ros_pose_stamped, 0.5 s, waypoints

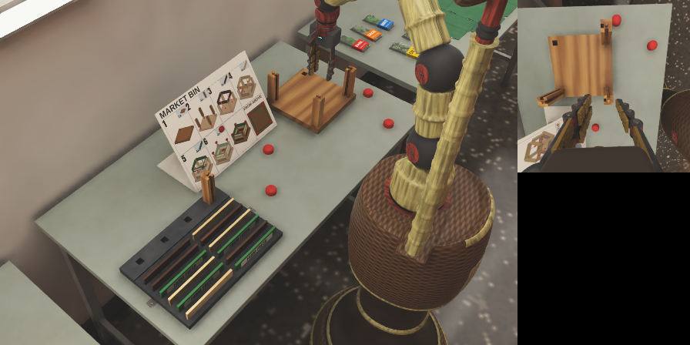R 494 -318 1062, 0 0 -100, -99 15 0, 50. Base. Camera -118 1140 2306, 34 -57 -75, -86 -50 0
pose: {position: {x: 0.4937, y: -0.3178, z: 1.0616}, orientation: {x: -0.653, y: 0.758, z: -0.001, w: 0.000}}
gripper: {position: 0.0500}
base: {forward: 0.0000, left: 0.0000, turn_left: 0.000}

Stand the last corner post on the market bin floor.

pose: {position: {x: 0.5408, y: -0.1231, z: 1.0618}, orientation: {x: -0.649, y: 0.761, z: -0.001, w: 0.004}}
